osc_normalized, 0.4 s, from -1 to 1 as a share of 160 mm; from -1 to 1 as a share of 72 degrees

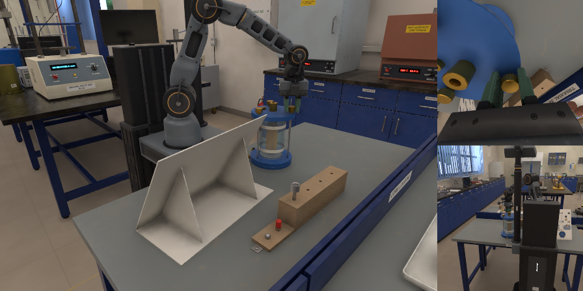R 327 313 1057, 0 1 -100, 74 67 0, 27. Base. Camera 875 -553 1334, -68 62 -39, 68 73 -3

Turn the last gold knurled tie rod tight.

[-0.003, -0.003, -0.001, -0.001, 0.001, -0.652, 0.54, 0.000, 0.000, 0.000]
